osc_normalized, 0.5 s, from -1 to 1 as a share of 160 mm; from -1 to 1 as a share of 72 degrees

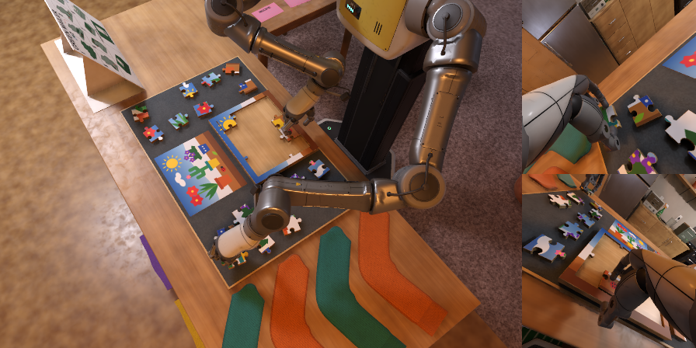R 372 54 878, 1 0 -100, 100 -3 1, 30, tips 14 19 122, 17 82 124, 7 47 80, -11 43 71. L 764 288 887, 1 0 -100, -99 15 -1, 25, tips 15 -21 122, 17 -78 124, 7 -47 70, -11 -45 62. Base. Camera 883 606 1896, -27 -41 -87, -83 56 0

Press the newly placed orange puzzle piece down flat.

[-0.004, -0.003, -0.020, 0.000, 0.000, 0.000, 0.42, 0.000, 0.000, 0.000, -0.003, 0.006, -0.001, 0.000, 0.000, 0.000, 0.000, -0.002, 0.006, 0.003, -0.005, 0.010, 0.000, 0.000, 0.000, 0.80, 0.000, 0.000, 0.000, -0.001, 0.007, -0.003, 0.000, -0.006, -0.009, 0.000, -0.007, -0.007, 0.000, 0.000, 0.000]
